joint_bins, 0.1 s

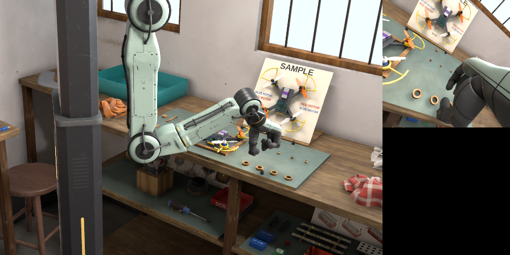R joints 5 -6 125 21 -85 -28, 499 57 79, 4 3 -100, 88 47 5, 10, tips 22 35 128, 24 77 130, 8 52 89, -13 48 79. Torso joints 686. Base. Camera -202 -1378 838, 27 88 -40, 96 -27 6

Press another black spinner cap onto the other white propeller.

132 127 124 129 132 125 23 128 128 128 128 128 128 128 128 128 128 128 128 128 128 128 128
